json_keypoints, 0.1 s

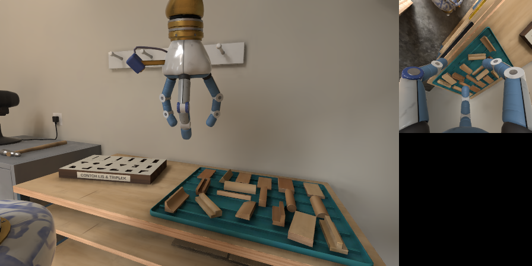R 241 -318 275, 21 -4 -98, 98 -4 21, 74, tips 0 -47 147, 38 22 147, -38 22 147. Base. Camera -150 -353 314, 99 4 -15, 4 -100 3
{"arm": {"points": [215.9, -312.8, 391.7, 195.1, -316.1, 264.6, 287.1, -319.8, 284.5], "thumb": [0.0, -47.0, 147.0], "index": [38.3, 22.2, 147.1], "middle": [-38.3, 22.0, 147.1]}, "base": [0.0, 0.0, 0.000]}

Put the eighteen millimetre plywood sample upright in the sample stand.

{"arm": {"points": [225.5, -316.1, 375.5, 220.4, -309.9, 249.6, 291.3, -334.4, 269.5], "thumb": [0.0, -42.9, 146.0], "index": [32.3, 18.5, 145.1], "middle": [-32.3, 18.7, 145.1]}}
